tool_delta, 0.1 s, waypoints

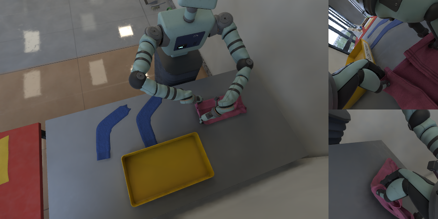R 256 933 444, 6 100 2, 96 -7 28, 1, tips 15 35 103, 19 48 105, 5 49 106. L 295 933 316, 8 100 -4, 92 -6 38, 1, tips 13 -34 103, 18 -48 105, 3 -47 105. Base. Camera 998, 4 92 39, 100 -4 0

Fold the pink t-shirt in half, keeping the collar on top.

R497508489497500500499t502525487i497480490m499490495 L497507490497498500499t504474485i499521490m501511494 B500500500
